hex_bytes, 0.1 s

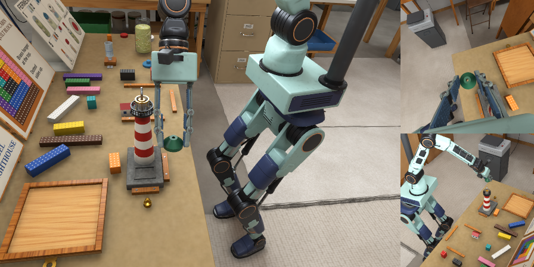R -21 429 501, 6 85 -52, -99 -1 -14, 44. Camera 644, 6 64 77, 100 -9 0

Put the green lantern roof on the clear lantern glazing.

7C58756F37D780582FC00
